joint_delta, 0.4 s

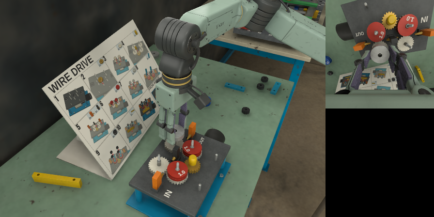R joints -2 111 -87 81 -69 96 -84, 629 396 968, 0 0 -100, 21 98 0, 47. Torso joints 613. Base. Camera 402 854 1467, 38 -66 -65, -87 -49 0

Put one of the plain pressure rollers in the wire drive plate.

R505484489518487481507491
